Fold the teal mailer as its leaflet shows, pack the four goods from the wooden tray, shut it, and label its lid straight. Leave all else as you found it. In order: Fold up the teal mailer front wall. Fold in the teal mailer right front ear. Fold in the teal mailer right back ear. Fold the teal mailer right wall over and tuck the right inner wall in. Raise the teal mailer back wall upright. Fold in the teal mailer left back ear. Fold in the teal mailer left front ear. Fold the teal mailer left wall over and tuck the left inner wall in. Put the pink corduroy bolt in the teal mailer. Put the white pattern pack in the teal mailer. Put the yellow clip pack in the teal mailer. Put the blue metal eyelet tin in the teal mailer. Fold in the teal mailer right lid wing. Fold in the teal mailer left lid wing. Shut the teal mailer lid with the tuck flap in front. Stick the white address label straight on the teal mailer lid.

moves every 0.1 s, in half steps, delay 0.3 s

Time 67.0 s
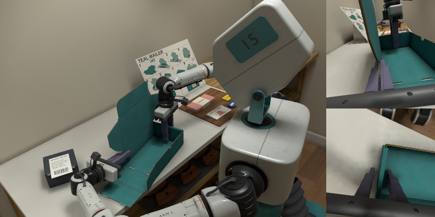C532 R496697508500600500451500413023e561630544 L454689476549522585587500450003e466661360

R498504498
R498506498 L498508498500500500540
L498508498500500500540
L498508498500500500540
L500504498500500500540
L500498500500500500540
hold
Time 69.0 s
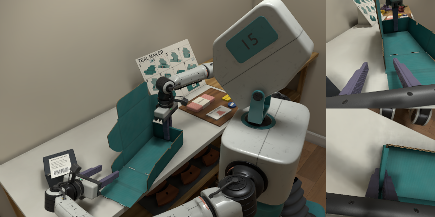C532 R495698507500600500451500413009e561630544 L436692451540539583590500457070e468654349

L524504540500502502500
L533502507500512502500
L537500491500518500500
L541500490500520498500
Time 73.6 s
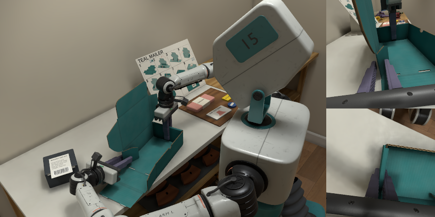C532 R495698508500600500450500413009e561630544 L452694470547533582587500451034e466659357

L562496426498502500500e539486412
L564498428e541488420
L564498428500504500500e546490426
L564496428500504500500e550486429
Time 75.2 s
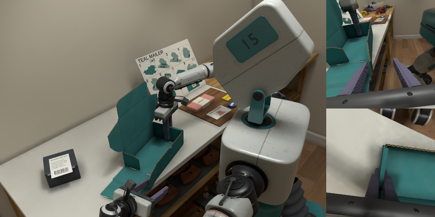C532 R496698508500600500451500413009e561630544 L483694434545540580587500451070e489650317

L541500575508498495500
L554498572506500497500
L536500543504500500500
L511500513
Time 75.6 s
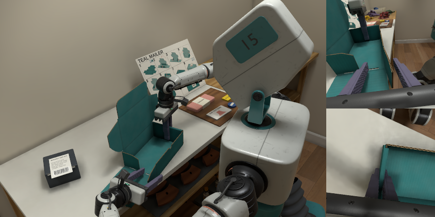C532 R496698508500600500450500413009e561630544 L481694450547534582587500450070e479654328

hold
L500500498500500500460
L500500500500500500460
L498500500500500500460
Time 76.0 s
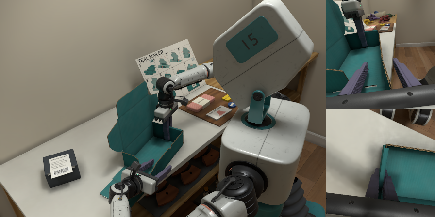C532 R496698508500600500450500413009e561630544 L489694460547531582587500450070e476656334

hold
L500500500
L500500500500500500460
hold
hold
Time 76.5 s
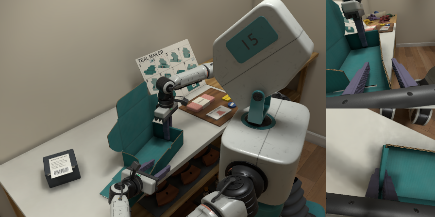C532 R496698508500600500450500413009e561630544 L488694460547531582587501450051e476656334

hold
hold
L495500494500500500540
L479502464498500500540
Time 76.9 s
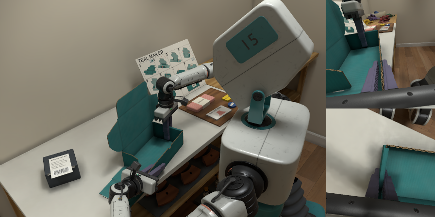C532 R496698508500600500450500413009e561630544 L488694460547531583587501450011e476656334

L460502429494500503540
L458498409490500505540
L466494411489500507523
L481494445492500505500
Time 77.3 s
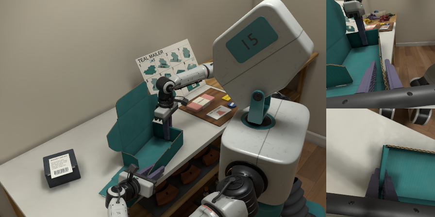C532 R496698508500600500450500413009e561630544 L485694454547532582587500450037e477656331

L494498482
hold
hold
hold
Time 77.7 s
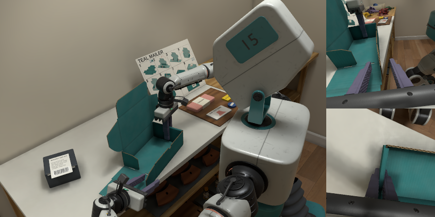C532 R496698507500600500450500413009e561630544 L479693439545539580587501451051e485651321

hold
L484500457498500500500
L475500418496500500500
L501502418
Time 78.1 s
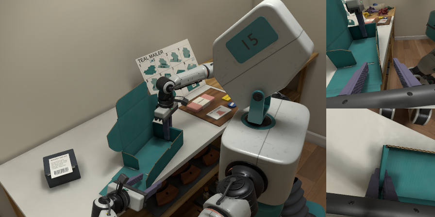C532 R496698507500600500450500413009e561630544 L479693439545539580587501451071e485651321

L535502437
L557504459
L563506482
L551504528
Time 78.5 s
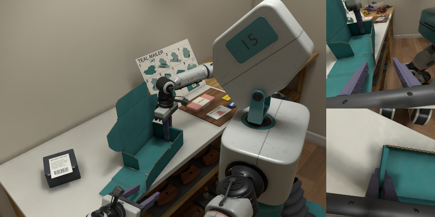C532 R496698507500600500450500413009e561630544 L478693424545540580587500451071e492649314

L530502564
L480500568
L437500560e434518552
L435500560502500500500e439512556
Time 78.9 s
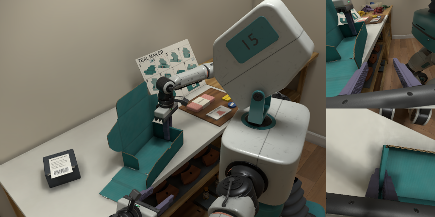C532 R496698507500600500450500413009e561630544 L490694425545540580587500451071e499646309

L458500568506498497500
L490500573510498495500
L515500575512498495500
L541500577510498495500
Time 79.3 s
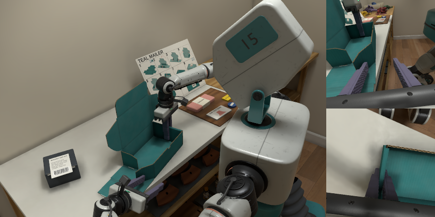C532 R495698508500600500449500414009e561630544 L480694439546539580587500450070e486650320

L557500573506500497500
L540500545
hold
hold
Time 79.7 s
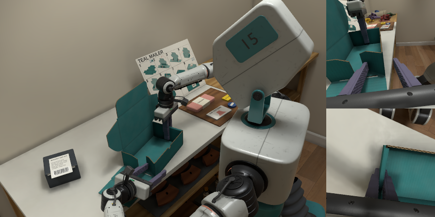C532 R496698508500600500450500413009e561630544 L485694456547531582587500450071e478655330

L500500498500500500460
L500500500500500500460
L500500500500500500460
hold
L500500500500500500460
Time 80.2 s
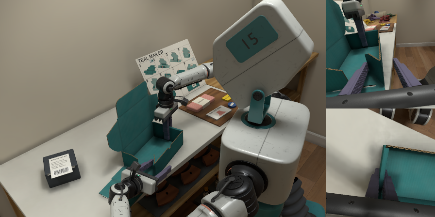C532 R496698508500600500450500413009e561630544 L488694460547531583587500450071e476657333

L500500500500500500478
hold
hold
hold
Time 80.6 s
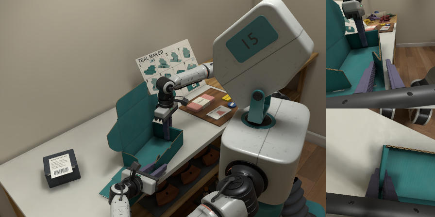C532 R496698508500600500450500413009e561630544 L488694460547531583587500451031e476657333

L500500500
L497500494500500500540
L479502462498500500540e512486479
L460502427496500502540
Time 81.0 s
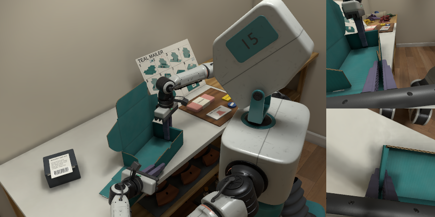C532 R496698508500600500450500413009e561630544 L488694460547531583587500451011e476657333

L456496409490500505540
L466492411487500507540
L481494445490500505539
L494500482
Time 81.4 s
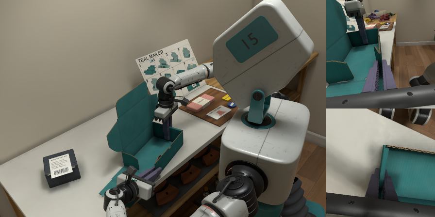C532 R496698507500600500450500413009e561630544 L484694451546533582587501451010e479654328

hold
hold
hold
hold
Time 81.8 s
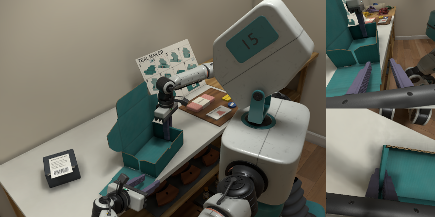C532 R496698507500600500450500413009e561630544 L479693439545539580587500451063e485650321

hold
L473498468496500502540
L444496435490500505540
L435496421489500507540
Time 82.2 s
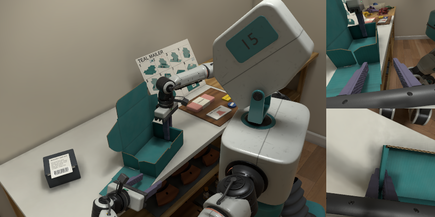C532 R496698507500600500450500413009e561630544 L479693439545539580587500451071e485651321

L437496421487500507540
L437496423487500507531
R500504502498500500500 L436500429489500507500
R500504502492500503500 L430518456488500505500
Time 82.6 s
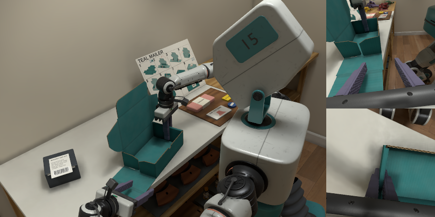C532 R496698507500600500450500413009e561630544 L469692427544545578587500451089e487649318

R500504502489500507500 L430534484488500505500e463504535
R500504502485500507500 L456526500492500505500e474502526
R500504502485500507500 L486510505e491496509
R500504502490500505500 L508504517e498498502
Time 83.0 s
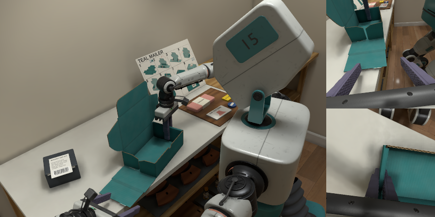C532 R496698508499600498450498413009e562631545 L455693413541554574587500451111e487648319

L517502533
L521502538
L519498538
R500504500502500498500 L517478533496500502500
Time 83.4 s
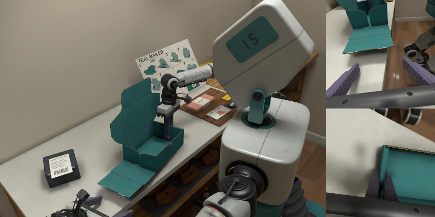C532 R496698508493599488451487414009e568633549 L450697414540557572587501451120e483648322

R500504500508500495500 L517454529492500503500
R500504500509500493500 L519448532488500505500
R500504500511500493500 L521454538487500507500
R500504500511500493500 L522460542485500509500
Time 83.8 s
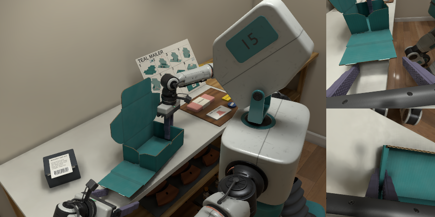C532 R496698508494599489451488414009e567633548 L454695422539558571587500451120e482648323

R500504500510500495500 L524464544485500509500
L528468550485502509500
R500504500502500498500 L529474552483502510500e473470540
L529482552481500510500
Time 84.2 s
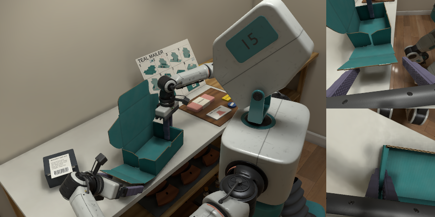C532 R496698508499600498450497413009e562631545 L459684430536568564588500452120e480644327

L527486552481500512500
L526490548485502509500
L524490542489502507500
L519488536489500507500
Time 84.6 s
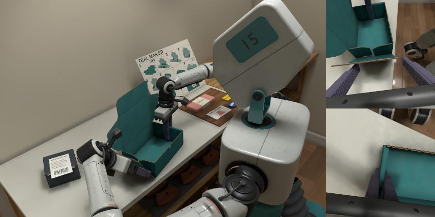C532 R496698508500600500450500413009e561631545 L465679441530578554587500452120e473638336

L519488536485500509500
L519496536483500510500
L519504536481500510500
L519512534477502512500
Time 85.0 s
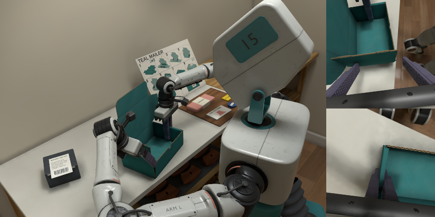C532 R496698508500600500450500413009e561630544 L470676450525586545587500451120e469632348

L519518532473502514500e499460584
L519526528473502514500
L514532525473502514500
L510540519477502512500
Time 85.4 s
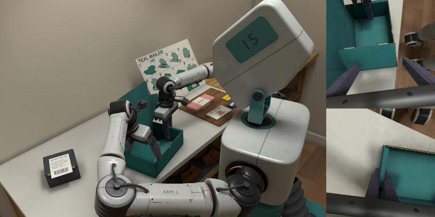C532 R496698508500600500450500414009e561630545 L474676458517594530588500452120e466625364

L509548515479502510500
L505554506479502510500
L500556500479502510500
L497556492481500508500
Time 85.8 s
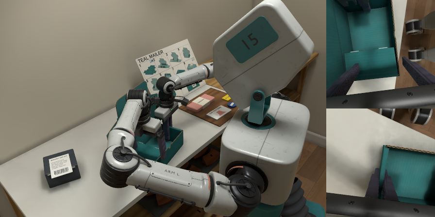C532 R496698508500600500450500414009e561631544 L477682463505599511587501452120e468619381

L493552489486500505500
L489540491492500501500
L487526493496498496500
L485512485
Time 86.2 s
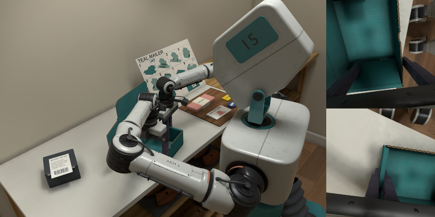C532 R496698508500600500450500413009e561631544 L478693464496600496587501451120e469620393

L482502473
L479496466
L476496460
L474496454e495494468
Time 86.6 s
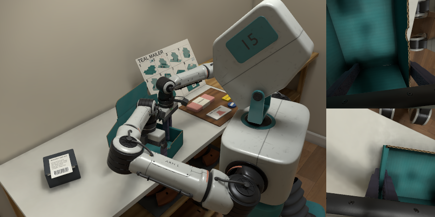C532 R495698507500600500451500413009e561631544 L476699463497600493587499450120e469623394

L472500450e497492470
L474504460
L481506472
hold
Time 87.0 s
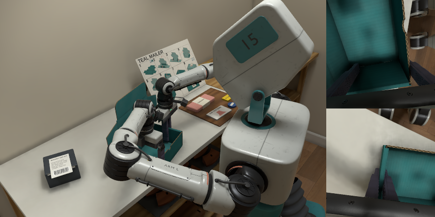C532 R495698505500600500452500412009e559630543 L474696459497600496585501447121e468622387

hold
L503512510
L517510533
L519474530
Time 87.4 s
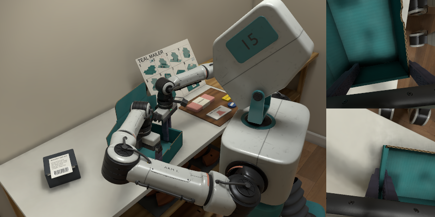C532 R495698506500600500451500413009e560630544 L472696456497600496585500447120e467621384

L513426515500496500500
L508406505
L504414502502500500460
L489450493502500500460
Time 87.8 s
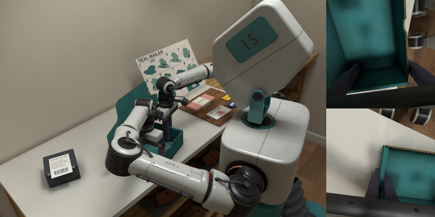C532 R495698508500600500450500413009e561631544 L475695461497600492587499450120e469620391

L471488484500500500460
L462506483500500500500
L464510483500500500466
L479516490
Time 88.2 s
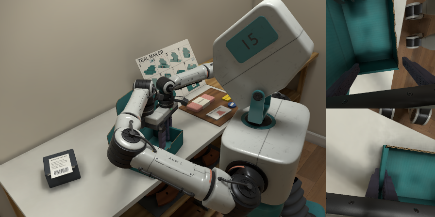C532 R495698508500600500450500413009e561631544 L475678460497600494587500451120e471614390

L494524497
L500524500
L500520500
L500524500e500502500
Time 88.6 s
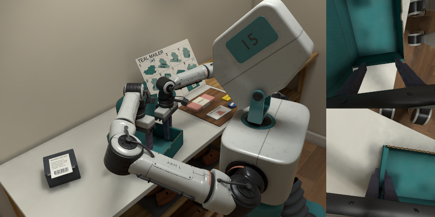C532 R495698508500600500450500413009e561631544 L468680457497600494587500451074e470616386

L498530498
L498530498
L500526496
L511502491
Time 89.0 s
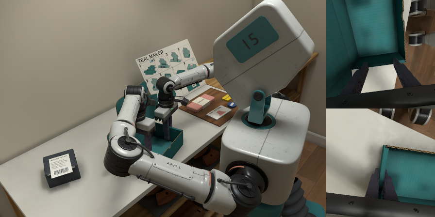C532 R495698508500600500450500413009e561631544 L468681457497600495587500451070e469616386

L523478484
L519474488
L508486497
hold
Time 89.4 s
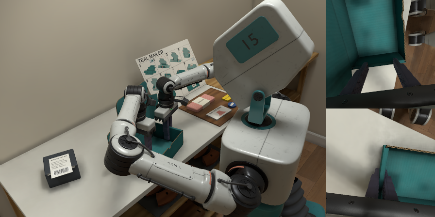C532 R496698508500600500450500413009e561631544 L469681457497600494587499451070e470616386

hold
hold
R500504500500500500531
hold
hold
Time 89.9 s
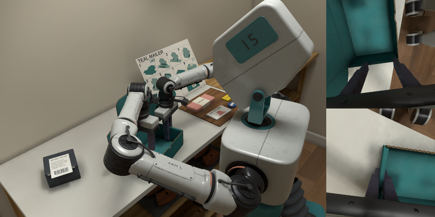C532 R496698508500600500450500413009e561631544 L472678455497600494587500451070e470614384

hold
hold
hold
R500490500 L498498498502500500500
R500454500 L487492485513500493500
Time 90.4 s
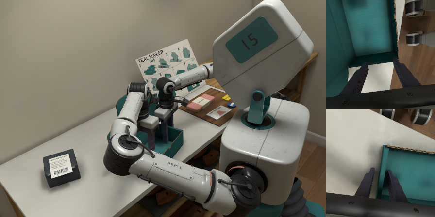C532 R496698508500600500450500413040e561631545 L471678455497600494587500451070e470614384

R500416500 L477484472527500486500
R500404500500506500500e501452488 L473482464532500481500
R503414506500516500500 L471480466532500481500
R512442525500526500500 L471478468532500481500
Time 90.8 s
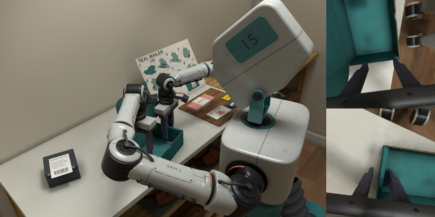C532 R496691508500600500450500413040e561629544 L470677453501600501587500451070e469615380

R524470540500532498540 L471480468532500481500
R530488550500536498540 L465480471530500481500
R533498553500538500540 L460480479531502483500
R535502555500538500540 L455482494533502483500
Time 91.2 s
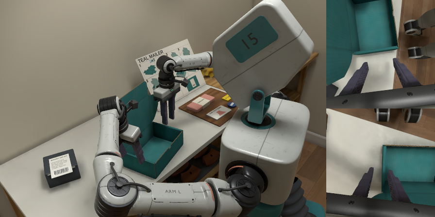C532 R498675511500600500438500421040e564621543 L463672445515595527587500451070e468622358

R535500555500536500540 L450486506532500481500
R533502555502536500531 L449490518530500481500
R533504555502536498500e541500512 L450492528531500483500
R533504555500536498500 L449494535529500483500
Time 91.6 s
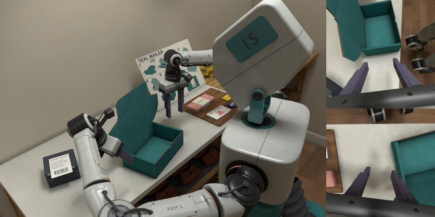C532 R505674523500600499418499442070e573621548 L454668442528583549587500450070e470631346

R533504553500536500500 L451494536525500486500
R533508553500536500500 L484496548515500493500e491504531
R533508553500536500500 L519500557e494496523
R535506555500538500500 L533500559
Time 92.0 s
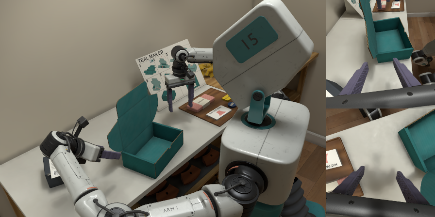C532 R513675535500600500405500467090e583622551 L442666449538565565586500450070e467638350

R535508553500538500500 L535500559
R533508553502536498500 L535500559
R533508553502536498500 L533500559
R533508553500536500500 L533500559
